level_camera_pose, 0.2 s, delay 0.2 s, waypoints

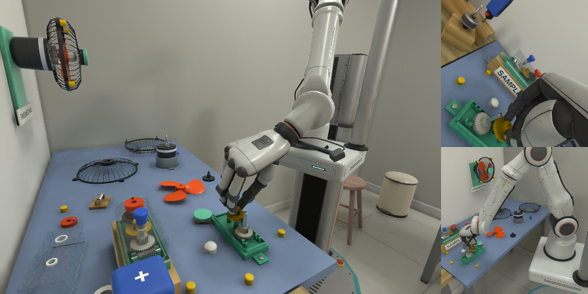R 52 293 489, -27 95 15, -84 -16 -52, 6, tips 20 51 176, 34 83 178, 9 75 177, -15 60 81, -31 59 74. Base. Camera 1176, 1 29 96, 100 -4 0
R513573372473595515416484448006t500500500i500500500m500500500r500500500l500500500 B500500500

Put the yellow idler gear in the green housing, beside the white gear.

R513575372473595514416484448000t502505499i499495498m500501500l501500500
